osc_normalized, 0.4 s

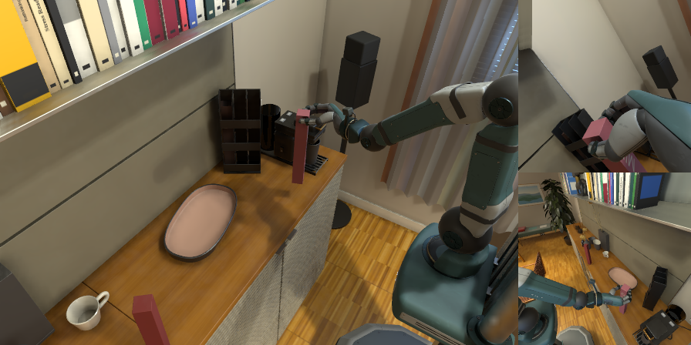R 573 -134 1205, 92 32 -24, 33 -94 0, 33, tips 15 20 124, 22 68 125, 4 69 125. Camera 144 767 1852, 41 -62 -66, -83 -55 0

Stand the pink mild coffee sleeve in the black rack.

[0.001, 0.000, 0.193, 0.000, 0.000, 0.000, 0.62, 0.000, 0.000, 0.000, 0.000, 0.000, 0.000, 0.000, 0.000, 0.000]
